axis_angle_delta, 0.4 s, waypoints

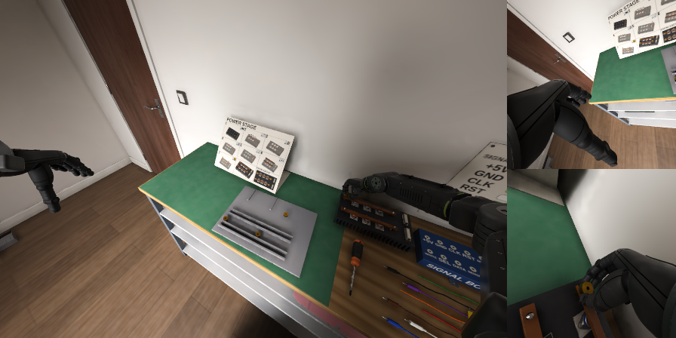R 577 -495 83, 0 0 -100, 100 -2 0, 13, tips 11 26 104, 20 52 105, 6 52 105, -8 35 49, -18 34 43. L 425 330 404, 0 0 -100, -100 0 0, 81, tips 13 10 103, 18 -89 104, 3 -90 105, -11 -90 102, -24 -88 86. Base. Camera 137 -12 663, 75 -10 -65, -13 -99 0

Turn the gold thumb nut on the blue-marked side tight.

right position: 0.0 0.0 0.0; rotation: 0.02 0.03 -1.00 2.8; gripper: 0.1; thumb: 0.6 2.5 -1.0; index: -0.2 -1.2 -0.4; middle: -0.1 -1.2 -0.5; ring: 0.0 0.1 -0.2; little: 0.0 0.1 -0.1
left position: 0.0 0.1 0.0; rotation: -0.74 -0.67 -0.01 0.1
base: 0.0 0.0 0.0
